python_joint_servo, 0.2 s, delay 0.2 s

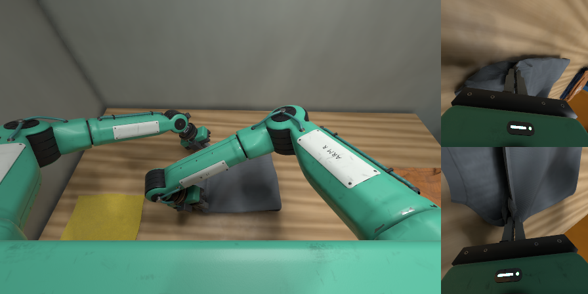R joints 70 -10 -114 90 -102 102 108, 352 59 839, 1 -54 -84, -1 -84 54, 4. L joints 67 32 -97 86 95 -44 -136, 588 46 839, -1 -54 -84, 0 -84 54, 3. Torso joints 728. Base. Head 0 54. Camera 129 2 1509, 58 0 -82, 0 -100 0
right.servo_j([1.218, -0.166, -1.992, 1.575, -1.782, 1.782, 1.878])
right.gripper.move(0.004)
left.servo_j([1.162, 0.554, -1.686, 1.500, 1.658, -0.774, -2.365])
left.gripper.move(0.003)
torso.move(0.728)
base.move(0.000, 0.000, 0.000)
head.move(0.000, 0.949)

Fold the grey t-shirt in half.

right.servo_j([1.216, -0.172, -1.992, 1.566, -1.781, 1.783, 1.876])
right.gripper.move(0.000)
left.servo_j([1.158, 0.560, -1.683, 1.500, 1.661, -0.774, -2.374])
left.gripper.move(0.000)
